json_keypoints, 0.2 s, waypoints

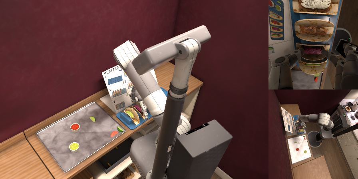R 499 -90 953, -1 0 -100, -97 -23 1, 58, tips 0 -42 176, 30 104 172, 0 39 178, -30 103 172. Base. Camera -422 524 2083, 63 -39 -67, -48 -87 5
{"arm": {"points": [499.7, -89.6, 1072.9, 536.8, -81.0, 952.7, 461.0, -99.2, 953.2], "thumb": [0.0, -41.8, 175.8], "index": [30.3, 103.6, 172.0], "middle": [0.0, 39.4, 178.2], "ring": [-30.3, 103.2, 172.3]}, "base": [0.0, 0.0, 0.000]}

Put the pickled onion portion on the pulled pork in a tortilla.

{"arm": {"points": [499.6, -89.4, 1067.4, 529.9, -82.5, 947.2, 468.2, -97.3, 947.5], "thumb": [0.0, -36.3, 175.0], "index": [30.3, 104.1, 171.4], "middle": [0.0, 32.1, 177.4], "ring": [-30.3, 103.1, 172.4]}, "base": [0.2, 0.0, 0.000]}
